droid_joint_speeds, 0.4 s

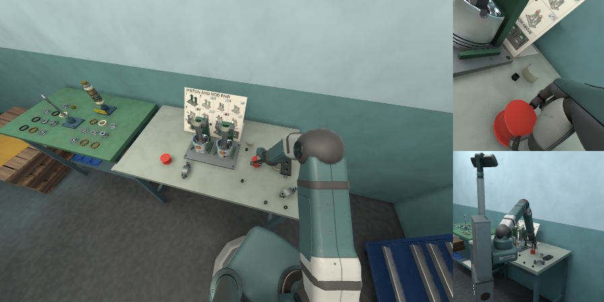R joints -40 53 104 -14 -1, 497 383 39, 0 0 -100, 76 65 0, 29, tips 15 16 124, 15 76 125, 6 44 68. Torso joints 701. Base. Head 40 55. Camera -5 220 841, 44 37 -82, 64 -77 0

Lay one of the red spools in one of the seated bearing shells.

[-0.06, -0.35, 0.20, 0.04, -0.19, 0.85, 0.000, 0.000, 0.000, 0.000, 0.000, 0.000, 0.000, 0.000, -0.007, 0.000, 0.000, 0.000, 0.000, 0.00, 0.00]
